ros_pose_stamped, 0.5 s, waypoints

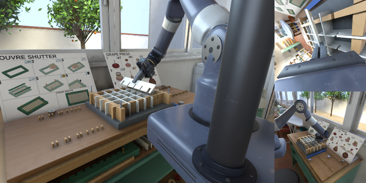R 518 45 134, -22 73 -65, 19 -62 -76, 4. Base. Camera -182 360 317, 87 -40 -29, -42 -91 2
pose: {position: {x: 0.5185, y: 0.0446, z: 0.1345}, orientation: {x: -0.898, y: -0.131, z: 0.059, w: 0.415}}
gripper: {position: 0.0040}
base: {forward: 0.0000, left: 0.0000, turn_left: 0.000}

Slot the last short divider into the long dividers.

pose: {position: {x: 0.5183, y: 0.0346, z: 0.1428}, orientation: {x: -0.946, y: -0.133, z: 0.042, w: 0.294}}
gripper: {position: 0.0000}
base: {forward: 0.0001, left: 0.0001, turn_left: 0.000}
